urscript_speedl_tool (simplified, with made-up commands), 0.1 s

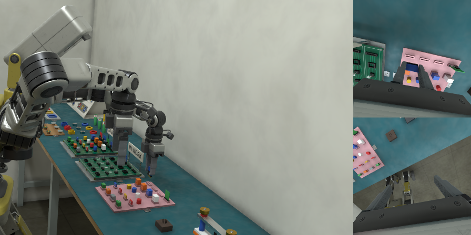R -117 411 1172, 0 100 0, 26 0 -97, 110. L -30 618 1614, 0 100 0, 48 0 -88, 31. Base. Camera 695, 3 24 97, 99 -12 0

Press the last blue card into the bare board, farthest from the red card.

right: speedl(in_tool([0.000, 0.000, 0.000, 0.00, 0.00, 0.00]), a=5)
right: rq_move(0)
left: speedl(in_tool([-0.011, -0.254, -0.007, 0.00, 0.00, 0.00]), a=5)
left: rq_move(254)
set_base([0.000, 0.000, 0.00])
